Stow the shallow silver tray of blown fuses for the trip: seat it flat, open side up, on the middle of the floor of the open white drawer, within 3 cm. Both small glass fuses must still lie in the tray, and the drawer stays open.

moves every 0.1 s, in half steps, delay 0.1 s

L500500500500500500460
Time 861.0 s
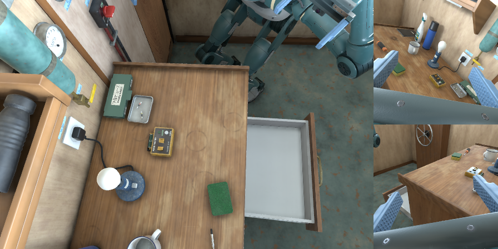C569 R450660426553514416421472445110e443716505 L546615342426513434433485572110e612676358

L484512497500502503500
L459532493501504508500
L435550488506506512500
L420560487511508512500
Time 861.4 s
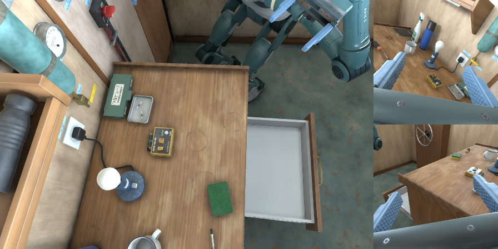C569 R450660426553514416421472445110e443716505 L540620341424510435435481574084e609680358

L416564486515508510500
L413564486519506508500
L412564488526504503500
L409562491530504498500e500466490
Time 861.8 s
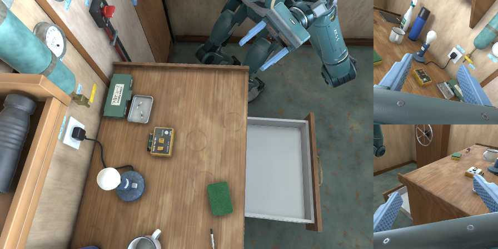C569 R450660426553514416421472445110e443716505 L521634338420513441440467573070e604689358

L418558490529500493500e475468480
L427552492527498489500e442484473
L426548496525496485500e416494470
L417552497525492482500
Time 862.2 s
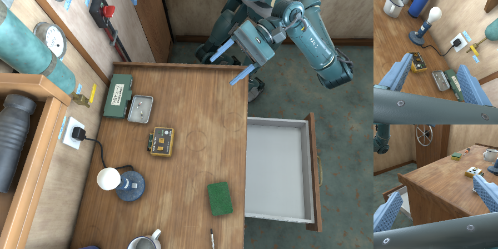C569 R450660426553514416421472445110e443716505 L503646336422530445437456564070e598684354

L410556499525490479500
L409556501523488475500
L411554502520486472500
L412554503517484473500
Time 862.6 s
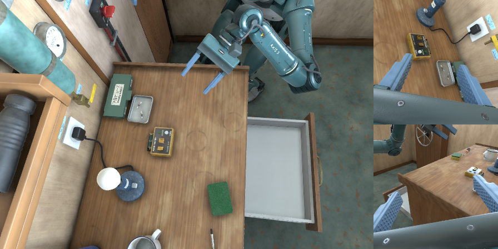C569 R450660426553514416421472445110e443716505 L484659336434553447425457550070e574683349

L414554505516484471500
L414554505514482470500
L414552505511482470500
L412552506510482469500
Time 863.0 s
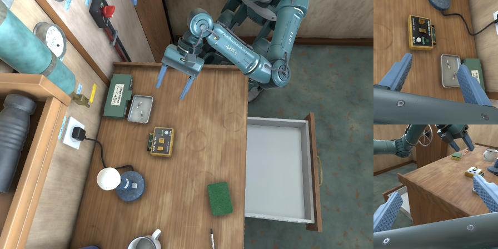C569 R450660426553514416421472445110e443716505 L464670337455572447411471536070e549679352

L414552505508482471500
L419548504507482472500
L427544505505484475500
L438536504502488478500
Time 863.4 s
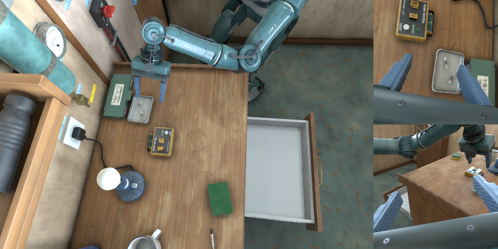C569 R450660426553514416421472445110e443716505 L446681338480582447403491521070e526672364

L455526502503492484500
L477514502
L494506501501498498500
L500504497
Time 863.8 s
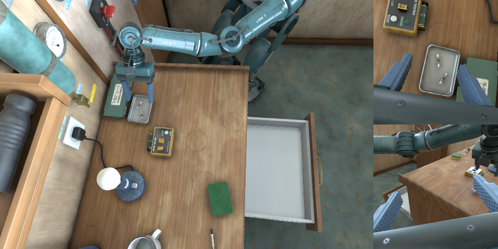C569 R450660426553514416421472445110e443716505 L438686339492584447401500516070e513664376

hold
hold
hold
hold
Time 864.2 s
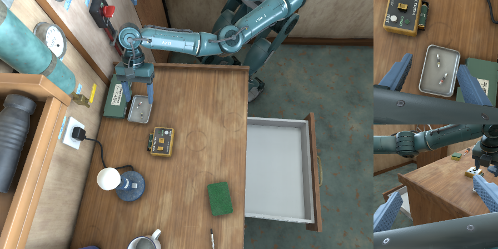C569 R450660426553514416421472445110e443716505 L438686338492585447401500516070e512664377

hold
L501502498
hold
hold
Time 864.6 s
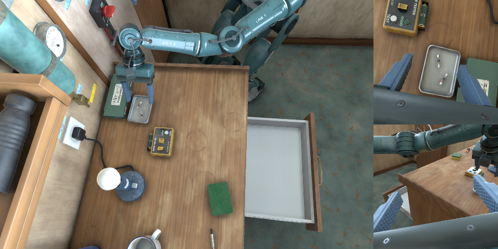C569 R450660426553514416421472445110e443716505 L438686338492585447401500516070e513664376

L502502501500502500460
L508508496500502500460
L518518491500502500460
L520532491500502500467
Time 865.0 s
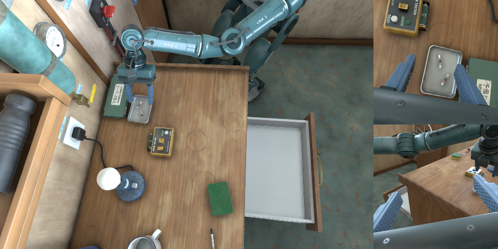C569 R450660426553514416421472445110e443716505 L439687338491585447401500517056e514666375

L516542493
L509544495
L505540497
L503524500
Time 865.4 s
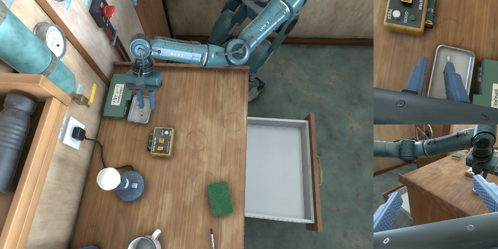C569 R450660426553514416421472445110e443716505 L442696336491585447402500517027e518673371

L500508500
hold
L500500500500502500495
hold
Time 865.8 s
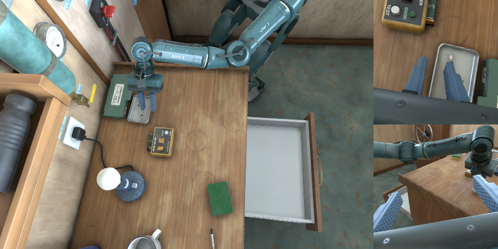C569 R450660426553514416421472445110e443716505 L443698336491585447402500517026e519675370

L500502500
L500518500
L500534500
L498534499
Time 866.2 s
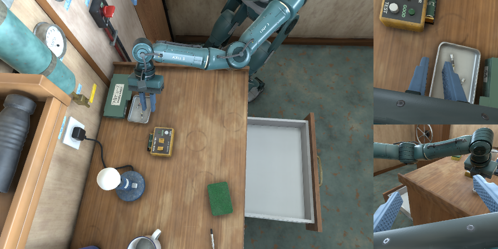C569 R450660426553514416421472445110e443716505 L443701336491585447402500518022e519676370

L500524500
L500512500
hold
hold
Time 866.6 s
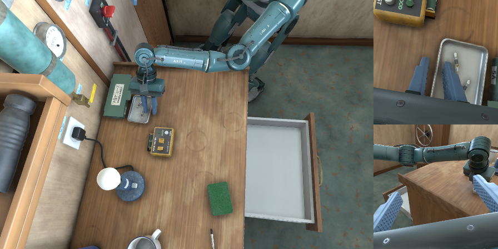C569 R450660426553514416421472445110e443716505 L442705336491585447402500518022e520679370

L500500500500500500478
hold
hold
hold
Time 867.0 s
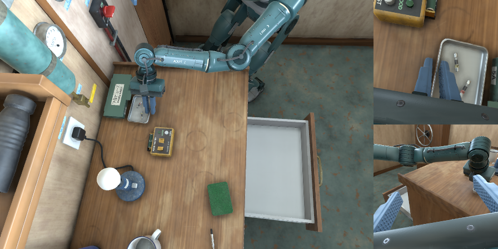C569 R450660426553514416421472445110e443716505 L442705336491585447402500518007e520679370

hold
hold
L500496500
L500480500
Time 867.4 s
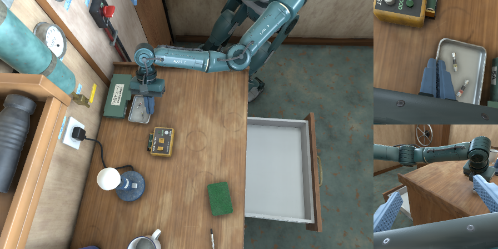C569 R450660426553514416421472445110e443716505 L442705336491585447402500518002e520679370

L502460501
L506440499
L513432497
L525440492
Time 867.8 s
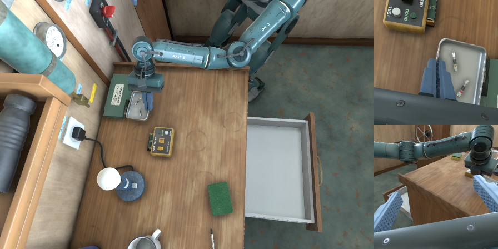C569 R450660426553514416421472445110e443716505 L443695336490584447402500518002e519675370

L533456491
L523478493
hold
hold
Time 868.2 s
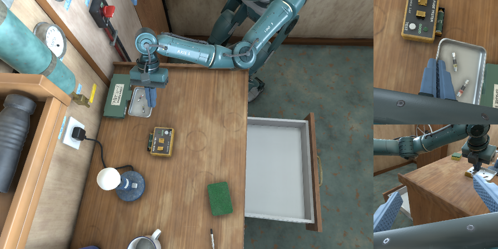C569 R450660426553514416421472445110e443716505 L448688335490585447402500518002e522671366

hold
L529498490
L559496481
L585496474502498501500
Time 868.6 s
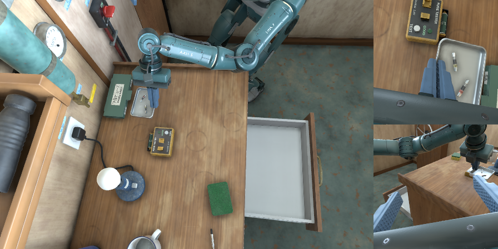C569 R450660426553514416421472445110e443716505 L453687333490584447402500518002e524672365

L596494470e582516450
L603494468e598500449
L606496468e610480450
L608496469e616468458
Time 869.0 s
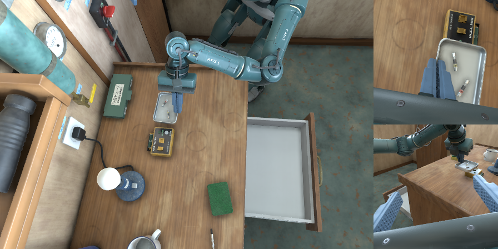C569 R450660426553514416421472445110e443716505 L474686327490584447402500518002e542675354

L608496469e618468469
L608496469e615482482
L608498469e612496493
L606500470
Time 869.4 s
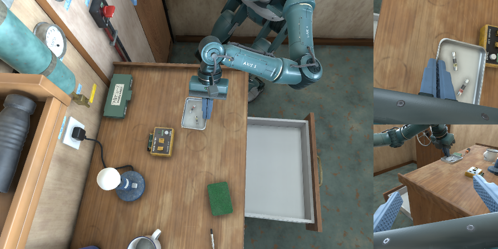C569 R450660426553514416421472445110e443716505 L497685320490584447402500518002e568670348

L608502472
L606502470
L608506472500498500500
L607512473
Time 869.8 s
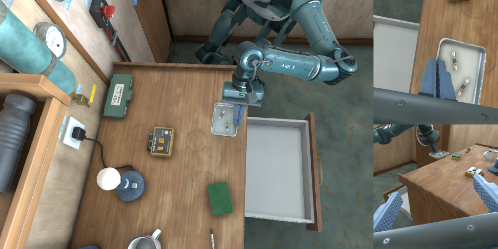C569 R450660426553514416421472445110e443716505 L521686314490584447402500517002e592669350

L604518474
L603532475
L597546479501498498500
L584562483
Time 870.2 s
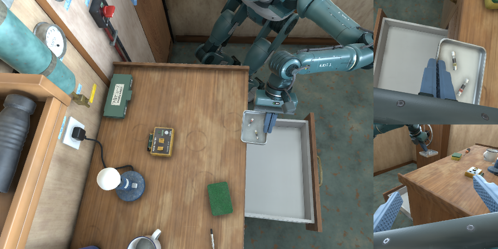C569 R450660426553514416421472445110e443716505 L544692308491584447401500516002e615665360

L568580486500498500500
L551594488
L539600490500498500500
L528604491
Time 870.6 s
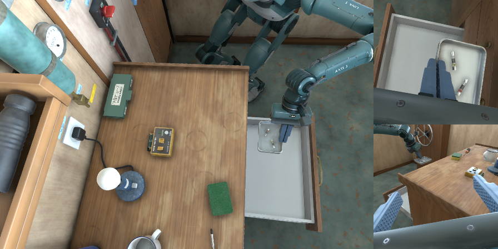C569 R450660426553514416421472445110e443716505 L558710305492585447401500515002e627659370

L521608494
L515608494500498500500
L512608494
L511608493
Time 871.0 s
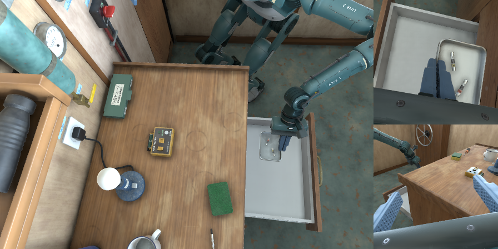C569 R450660426553514416421472445110e443716505 L562734304493585447401500513002e627659369

L511608493
L511608493
L511606493500498500500
L510604490
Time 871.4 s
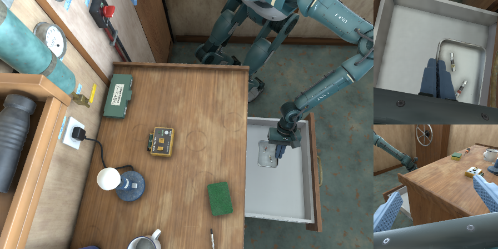C569 R450660426553514416421472445110e443716505 L564758302493585447401500513002e621666364

L510598490
L509582492
L507560495
L504532498
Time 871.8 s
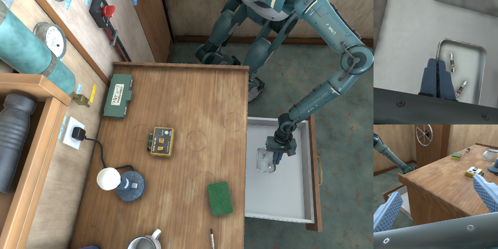C569 R450660426553514416421472445110e443716505 L567778300494585447401500512002e613676359

hold
hold
hold
L498500499
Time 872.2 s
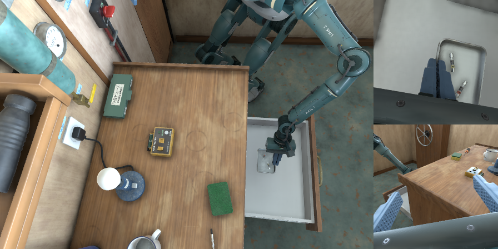C569 R450660426553514416421472445110e443716505 L567781300494585447401500512002e612679359

L498512499
L500536500e481518492
L500562500
L498580499
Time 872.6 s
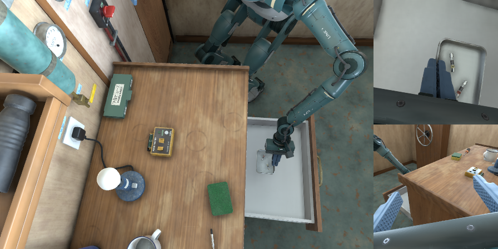C569 R450660426553514416421472445110e443716505 L567786300494585447401500512002e610681358

L502592501
L502590501
L500576503
L500558503
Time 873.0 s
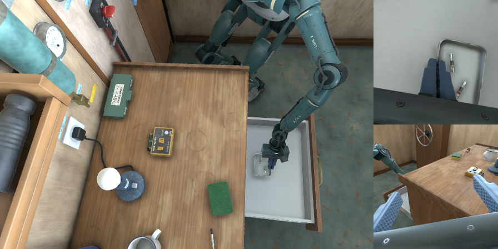C569 R450660426553514416421472445110e443716505 L567806300494585447401500512002e600694358

L500542500
L500528500
L500514500
L500508503
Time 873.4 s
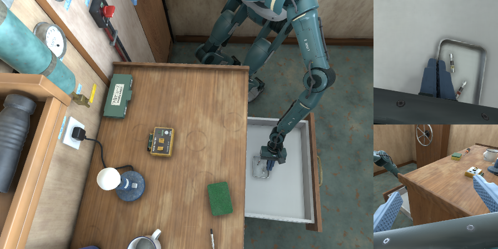C569 R450660426553514416421472445110e443716505 L567813300494584447401500512002e595703360

hold
hold
L500506503
L500504503500500500516
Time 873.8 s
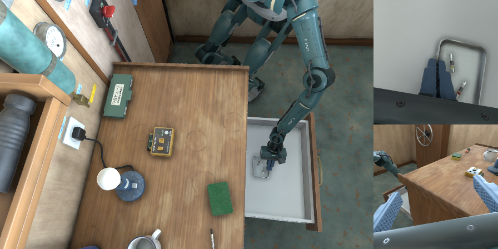C569 R450660426553514416421472445110e443716505 L567813300494584447401500512002e595703360

L500502503
hold
hold
L500496500
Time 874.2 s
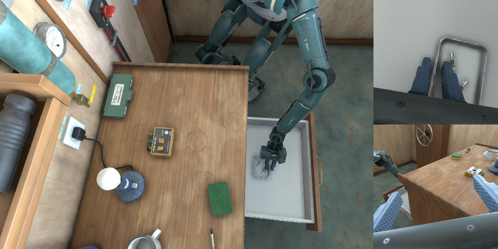C569 R450660426553514416421472445110e443716505 L567814300494584447401500512018e595703360

L500482500
L502464501
L505446504
L507434508500500500540
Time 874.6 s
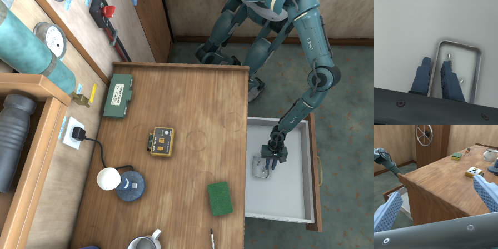C569 R450660426553514416421472445110e443716505 L567808301494584447401500512018e597699359

L511424512500500500540
L515418517502500501540
L518416522502500501540
L517420524500500500540
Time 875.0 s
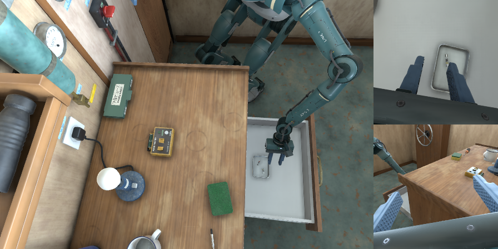C569 R450660426553514416421472445110e443716505 L570791304493584447401500512041e608685358

L515430523500500500540
L513442519500500500540
L508468509500500500540
L502490501500500500538
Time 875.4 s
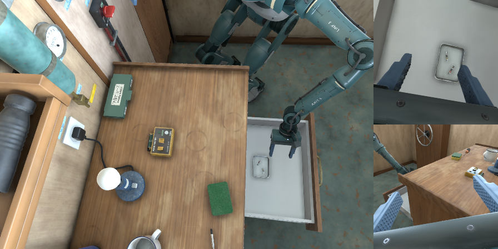C569 R450660426553514416421472445110e443716505 L573776308494584447401500512077e617673361

hold
hold
hold
hold
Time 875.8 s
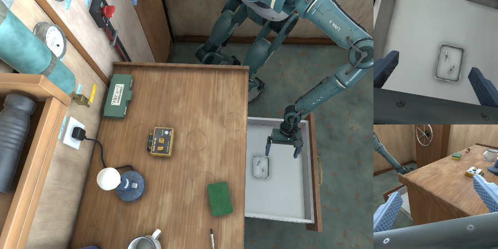C569 R450660426553514416421472445110e443716505 L573776308494584447401500512110e618672362

hold
hold
hold
hold
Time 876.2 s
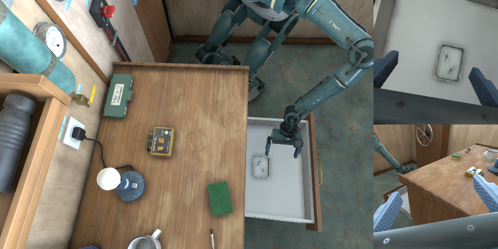C569 R450660426553514416421472445110e443716505 L573776308494584447401500512110e618672362

hold
hold
hold
hold
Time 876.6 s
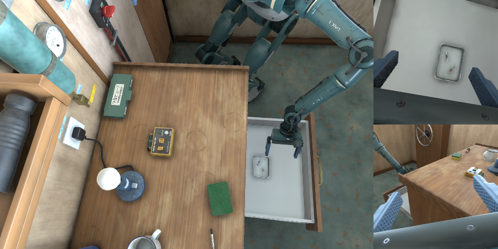C569 R450660426553514416421472445110e443716505 L573776308494584447401500512110e618672362

hold
hold
hold
hold
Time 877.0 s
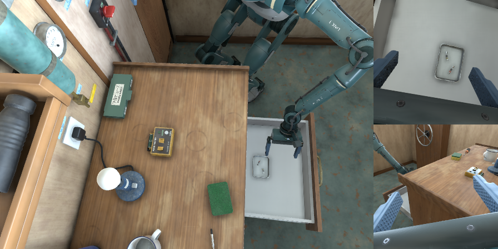C569 R450660426553514416421472445110e443716505 L573776308494584447401500512110e618672362

done
